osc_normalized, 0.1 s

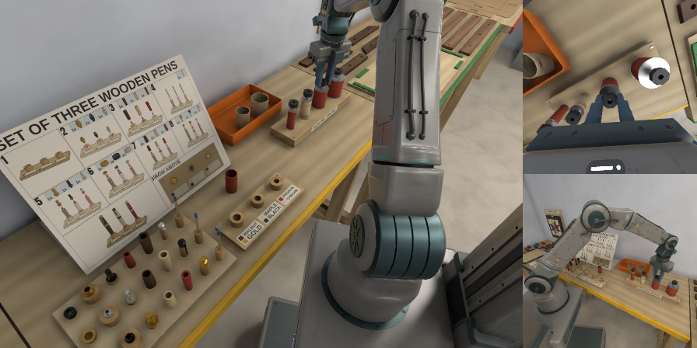R 213 -584 979, 0 0 -100, -76 -65 0, 25. Base. Camera 217 312 1495, 12 -67 -73, -97 -23 5

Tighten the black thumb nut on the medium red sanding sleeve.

[0.000, 0.000, 0.000, 0.002, -0.003, -0.357, 1.00, 0.000, 0.000, 0.000]
